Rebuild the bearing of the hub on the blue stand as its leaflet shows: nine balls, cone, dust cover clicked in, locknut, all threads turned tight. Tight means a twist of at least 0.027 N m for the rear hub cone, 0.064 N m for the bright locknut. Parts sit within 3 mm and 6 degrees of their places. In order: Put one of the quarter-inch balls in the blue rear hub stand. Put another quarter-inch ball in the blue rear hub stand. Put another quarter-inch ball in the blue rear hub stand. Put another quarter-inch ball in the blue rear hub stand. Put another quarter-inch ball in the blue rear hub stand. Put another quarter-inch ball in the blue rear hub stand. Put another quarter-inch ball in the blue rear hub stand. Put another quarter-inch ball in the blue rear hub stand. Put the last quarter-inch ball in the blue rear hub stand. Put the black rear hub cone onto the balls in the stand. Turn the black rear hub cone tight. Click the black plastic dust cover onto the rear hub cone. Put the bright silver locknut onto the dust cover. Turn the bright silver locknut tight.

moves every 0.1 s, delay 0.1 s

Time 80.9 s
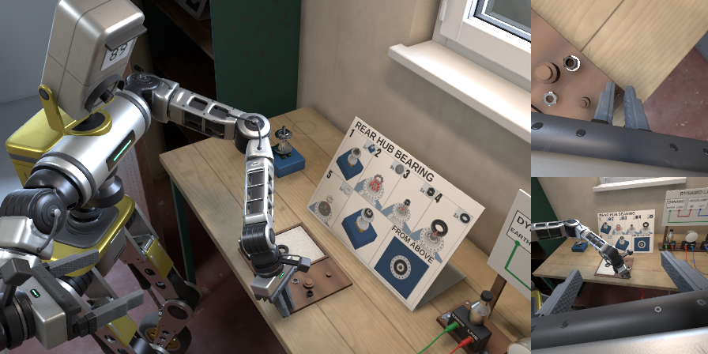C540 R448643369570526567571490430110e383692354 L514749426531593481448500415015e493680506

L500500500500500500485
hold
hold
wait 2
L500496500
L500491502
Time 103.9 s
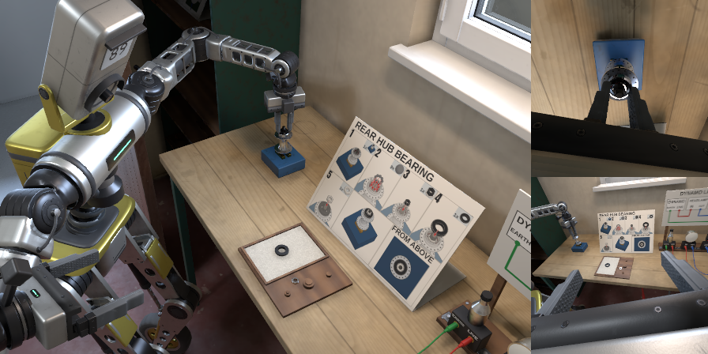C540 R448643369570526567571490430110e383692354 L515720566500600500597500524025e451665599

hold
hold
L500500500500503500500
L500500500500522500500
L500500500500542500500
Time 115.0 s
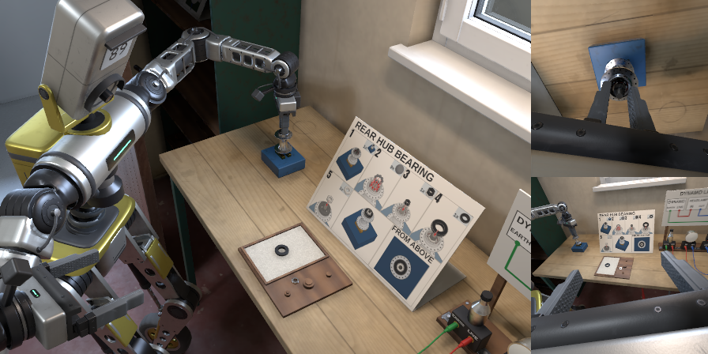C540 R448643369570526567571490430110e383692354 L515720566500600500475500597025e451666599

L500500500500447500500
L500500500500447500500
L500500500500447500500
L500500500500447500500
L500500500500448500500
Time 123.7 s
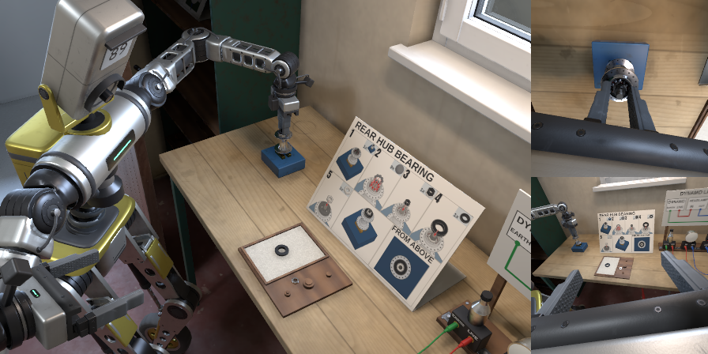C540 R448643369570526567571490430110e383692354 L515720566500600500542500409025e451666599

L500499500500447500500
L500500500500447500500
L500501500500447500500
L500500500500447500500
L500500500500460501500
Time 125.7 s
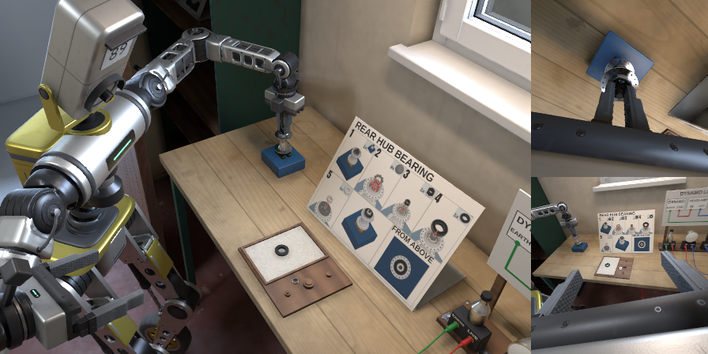C540 R448643369570526567571490430110e383692354 L515720566500600500570500429015e451666599

L500500500500553500500
L500500500500552500500
L500500500500552500500
L500500500500553500500
L500501500500553500500
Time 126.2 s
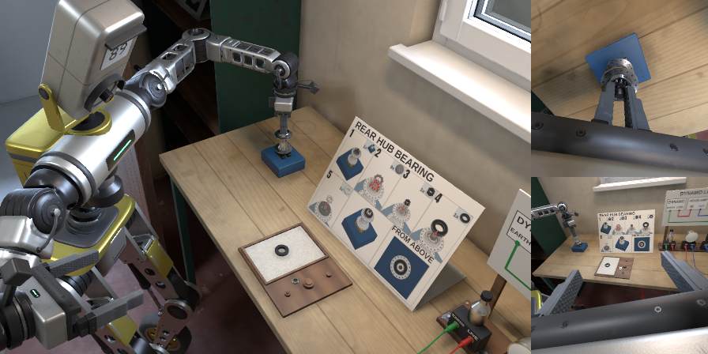C540 R448643369570526567571490430110e383692354 L515720566500600500478500403015e451666599

L500501500500553500500
L500501500500553500500
L500501500500553500500
L500500500500553500500
L500500500500553500500
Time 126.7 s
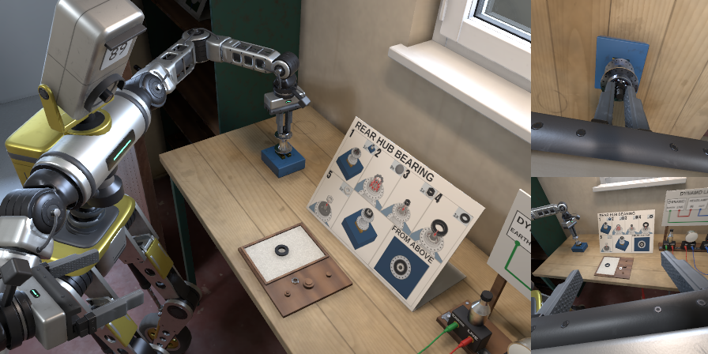C540 R448643369570526567571490430110e383692354 L515720566500600500406500467015e451666599

L500501500500553500500
L500501500500553500500
L500501500500552500500
L500501500500552500500
L500501500500553500500
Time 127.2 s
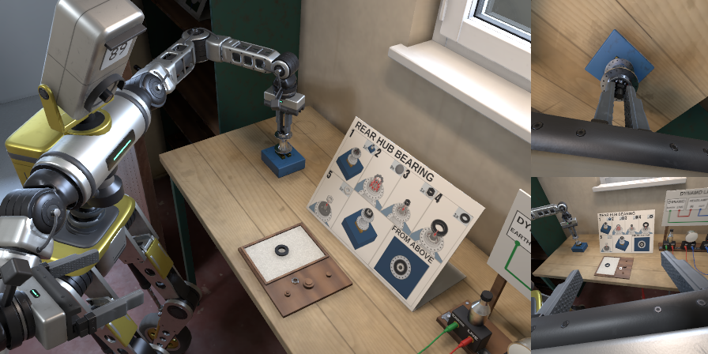C540 R448643369570526567571490430110e383692355 L515720566500600500422500562015e451666599

L500501500500553500500
L500501500500553500500
L500501500500553500500
L500501500500549500500
L500501500500530500500
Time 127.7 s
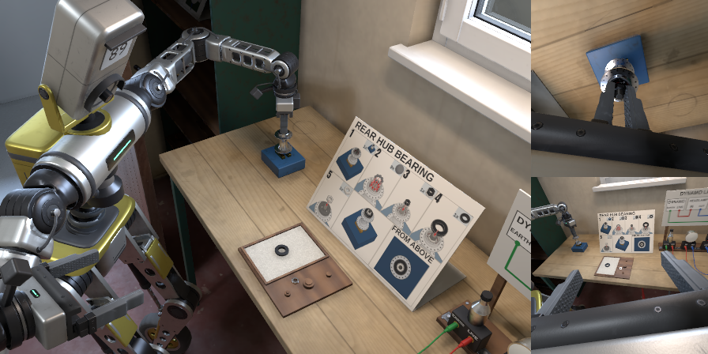C540 R448643369570526567571490430110e383692355 L515720566500600500510500599015e451666599

L500500500500511500500
hold
hold
L500500500500499500510
hold
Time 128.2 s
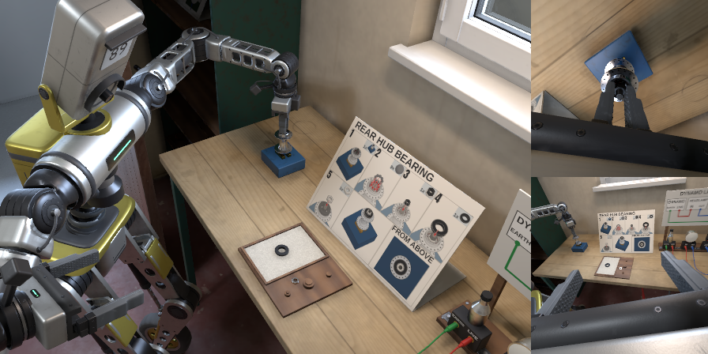C540 R448643369570526567571490430110e383692354 L515720566500600500528500596015e451666599

hold
hold
L500500500500497500500
L500500500500478500500
L500500500500458500500
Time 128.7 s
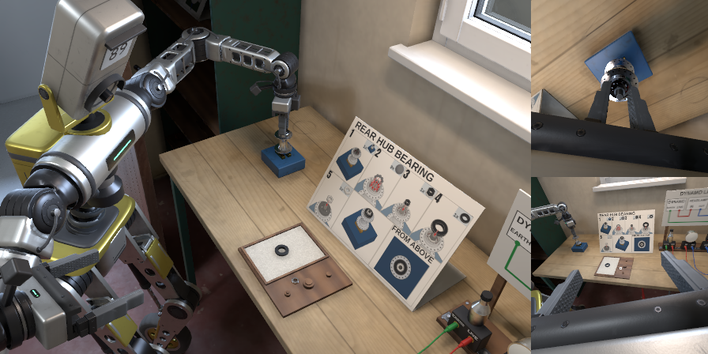C540 R448643369570526567571490430110e383692354 L515720566500600500521500598025e451666599

L500500500500449500500
L500500500500447500500
L500500500500447500500
L500500500500447500500
L500500500500447500500
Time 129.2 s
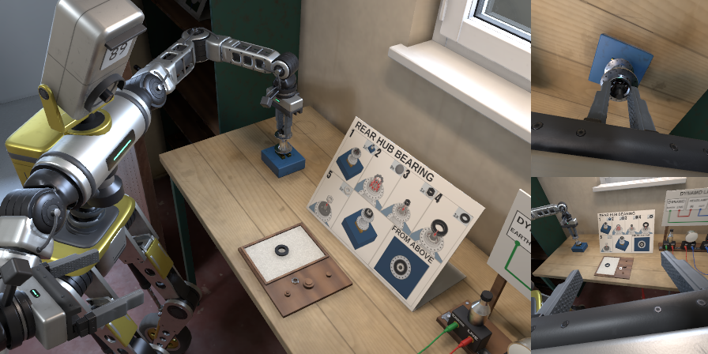C540 R448643369570526567571490430110e383692354 L515720566500600500431500573025e451666599

L500500500500447500500
L500500500500447500500
L501500500500447500500
L501500500500448500500
L500500500500448499500
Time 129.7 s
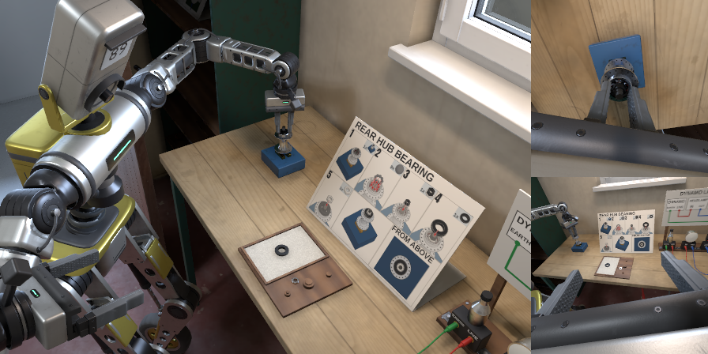C540 R448643369570526567571490430110e383692354 L515720566499600500402500481025e451667599

L499500500500447499500
L500500500500447500500
L500500500500447500500
L500500500500447500500
L500500500500447500500
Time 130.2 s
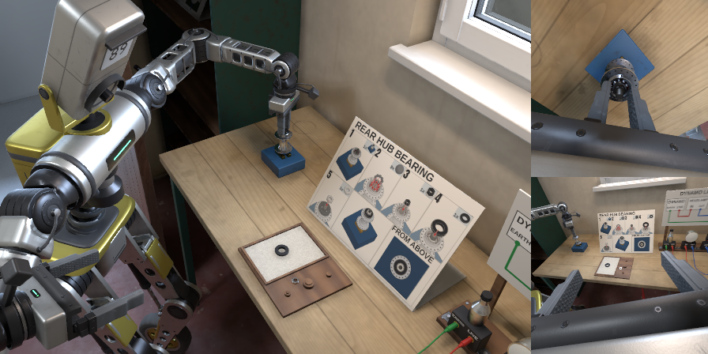C540 R448643369570526567571490430110e383692354 L515720566500600500464500407025e451666599

L500500500500447500500
L500500500500447500500
L500500500500448500500
L500500500500448500500
L500500500500447500500
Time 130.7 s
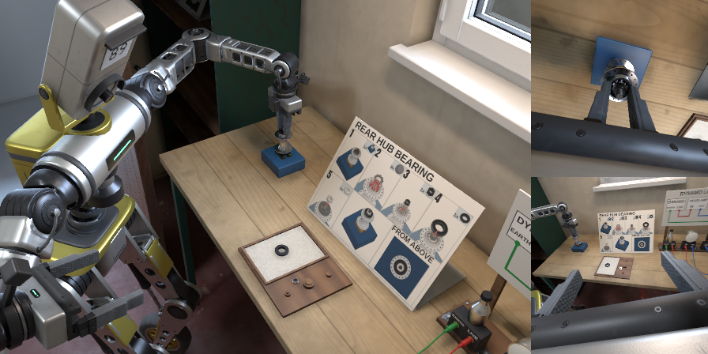C540 R448643369570526567571490430110e383692354 L515720566500600500559500419025e451666599

L500500500500447500500
L500500500500447500500
L500500500500447500500
L500500500500451500500
L500500500500470500500
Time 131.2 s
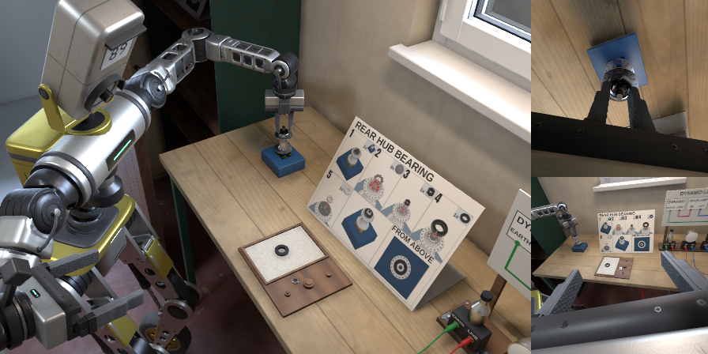C540 R448643369570526567571490430110e383692354 L515720566500600500600500507025e451666599

L500500500500489500500
hold
hold
L500500500500501500487
hold
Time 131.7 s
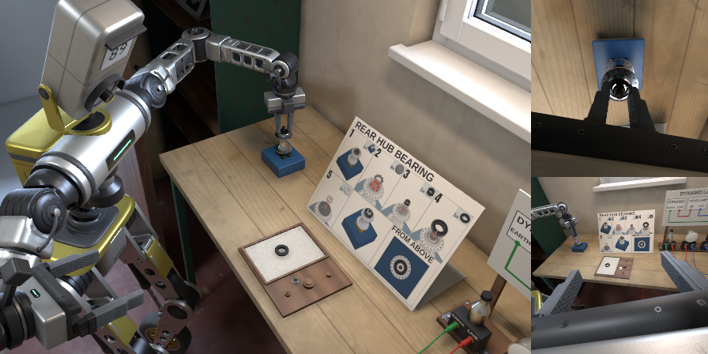C540 R448643369570526567571490430110e383692354 L515720566500600500597500525025e451666599

hold
hold
L500500500500504500500
L500500500500522500500
L500500500500541500500
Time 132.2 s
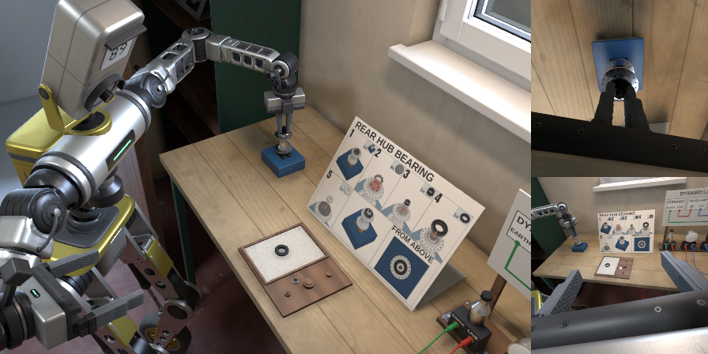C540 R448643369570526567571490430110e383692354 L515720566500600500599500517015e451666599

L500500500500550500500
L500500500500552500500
L500500500500552500500
L500500500500552500500
L500500500500552500500
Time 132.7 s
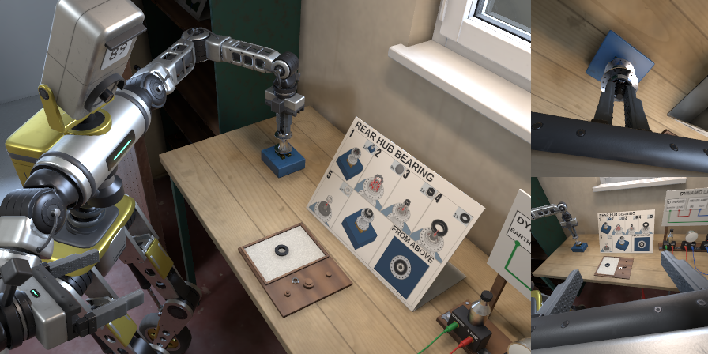C540 R448643369570526567571490430110e383692354 L515720566500600500571500430015e451666599

L500500500500552500500
L500500500500551500500
L500500500500551500500
L500500500500552499500
L500500500500552499500
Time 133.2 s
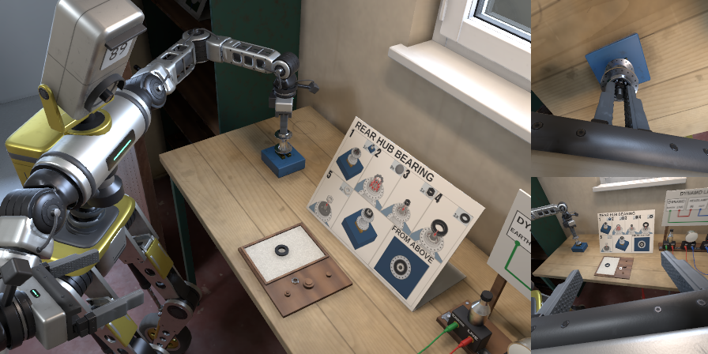C540 R448643369570526567571490430110e383692354 L515720566500600500481500402015e451666599

L500500500500552500500
L500500500500552501500
L500500500500552500500
L500500500500552500500
L500500500500552500500
